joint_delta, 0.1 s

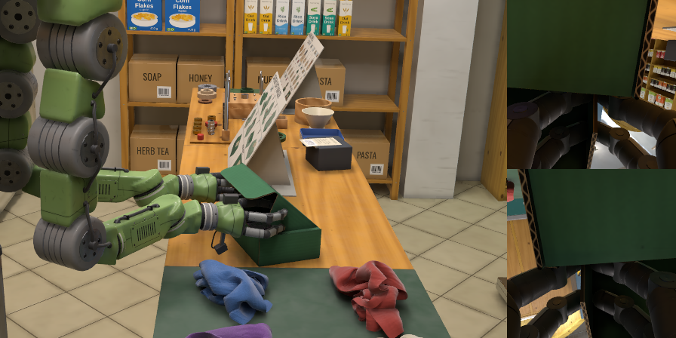R joints -32 -15 1 100 80 51 172, 536 -120 947, 97 -21 -11, 22 97 8, 3, tips 18 -13 145, 18 6 144, -18 8 145, -18 -11 146. L joints -22 -11 -6 103 94 19 173, 567 81 947, 99 -9 -11, 8 99 -8, 0, tips 18 7 145, 18 -5 145, -18 -7 145, -18 5 145. Torso joints 785. Base. Camera -312 -1418 1592, 49 81 -33, 86 -50 3

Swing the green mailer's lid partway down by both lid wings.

R500500500500501500499516t500492501i500510502m500509501r500492500 L499501499500492501506500t500473482i500536473m500538472r500463472 B500500500
